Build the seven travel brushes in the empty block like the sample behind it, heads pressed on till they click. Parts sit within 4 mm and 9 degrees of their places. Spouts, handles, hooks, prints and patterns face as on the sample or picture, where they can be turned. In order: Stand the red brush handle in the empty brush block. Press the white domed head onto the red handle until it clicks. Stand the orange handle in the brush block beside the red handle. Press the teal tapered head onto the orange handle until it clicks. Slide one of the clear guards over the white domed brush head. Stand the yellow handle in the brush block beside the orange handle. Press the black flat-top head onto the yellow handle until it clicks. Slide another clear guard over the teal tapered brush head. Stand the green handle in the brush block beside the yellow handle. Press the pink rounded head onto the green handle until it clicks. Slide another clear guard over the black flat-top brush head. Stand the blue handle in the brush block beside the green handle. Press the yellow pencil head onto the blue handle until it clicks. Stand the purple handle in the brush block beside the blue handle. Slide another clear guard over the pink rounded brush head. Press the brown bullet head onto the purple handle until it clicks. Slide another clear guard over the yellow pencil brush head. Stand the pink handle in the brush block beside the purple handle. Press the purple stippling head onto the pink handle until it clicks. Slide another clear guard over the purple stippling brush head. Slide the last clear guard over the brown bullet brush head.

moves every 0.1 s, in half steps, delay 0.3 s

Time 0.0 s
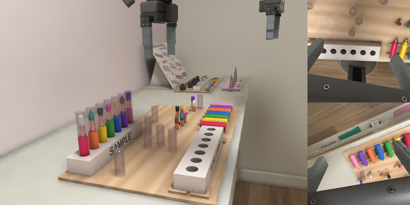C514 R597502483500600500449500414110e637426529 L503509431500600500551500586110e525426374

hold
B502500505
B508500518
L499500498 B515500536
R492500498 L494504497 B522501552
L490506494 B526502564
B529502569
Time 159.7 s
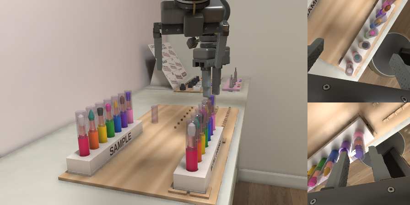C514 R537536436500600500571500570033e541437490 L516512393500590543600500499110e516436303

R430532587500512500500
R425534593500512500500e518526549
R425532595500512500500e516524542
R425532593500512500500e513524532
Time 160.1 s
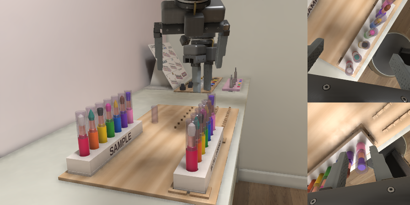C514 R531536445500600500575500566036e544438497 L517512393500590543600500499110e516436303

R425532593500512502500e509526525
R425530593500512502500
R428532590500512502500
R433530583500512502500
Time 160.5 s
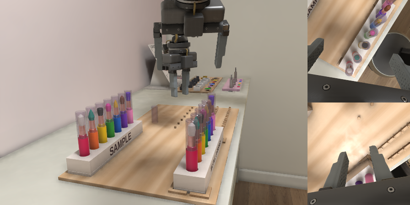C514 R516543463501600500580499560036e547443506 L517512393500590543600500499110e516436303

R447528564500512502500
R464524542500510502500
R482516520e496526499
R493508507e498518500
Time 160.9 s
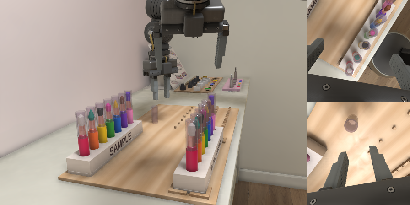C514 R502549480501600499585500553036e547449508 L516512394500590543600500499110e516436303

Re501514504
hold
hold
hold
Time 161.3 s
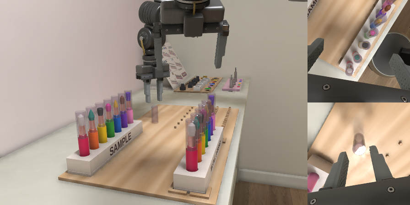C514 R497552486500600499587500550036e547453508 L516512393500590543600500499110e516436303

R502506500
R502516500
R502532500
R500542500
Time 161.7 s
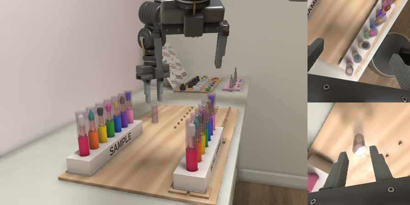C514 R497552486500600500587500550036e547454509 L516512393500590543600500499110e516436303

R500540500
R500526500
R500512500
hold
